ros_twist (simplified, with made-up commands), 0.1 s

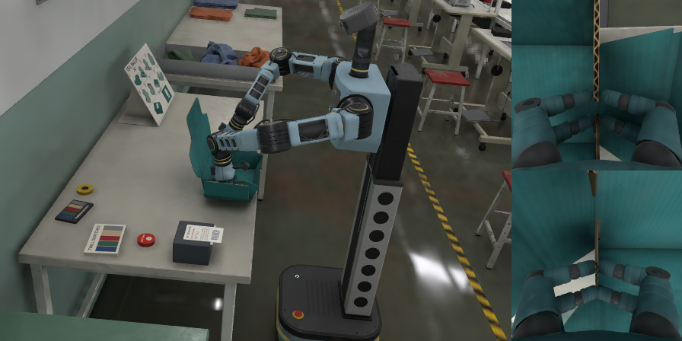R 528 -118 840, 43 1 -90, 0 100 1, 0, tips 19 -6 108, 19 6 108, -19 5 106, -19 -5 106. L 459 129 799, -22 0 -98, 3 100 0, 8, tips 18 11 108, 19 -12 108, -19 -10 108, -19 10 108. Base. Camera 362 1748 1807, 1 -88 -48, -99 -5 8

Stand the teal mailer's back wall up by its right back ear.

right_twist: {linear: {x: 0.000, y: 0.000, z: 0.000}, angular: {x: 0.00, y: 0.00, z: 0.00}}
right_gripper: {position: 0.000}
right_thumb: {thumb_x: 0.000, thumb_y: 0.000, thumb_z: 0.000}
right_index: {index_x: 0.000, index_y: 0.000, index_z: 0.000}
right_middle: {middle_x: 0.000, middle_y: 0.000, middle_z: 0.000}
right_ring: {ring_x: 0.000, ring_y: 0.000, ring_z: 0.000}
left_twist: {linear: {x: 0.000, y: 0.000, z: 0.000}, angular: {x: 0.00, y: 0.00, z: 0.00}}
left_gripper: {position: 0.001}
left_thumb: {thumb_x: 0.000, thumb_y: -0.010, thumb_z: -0.001}
left_index: {index_x: 0.000, index_y: 0.016, index_z: -0.003}
left_middle: {middle_x: 0.000, middle_y: 0.014, middle_z: 0.001}
left_ring: {ring_x: 0.000, ring_y: -0.018, ring_z: -0.003}
cmd_vel: {linear: {x: 0.000, y: 0.000}, angular: {z: 0.00}}
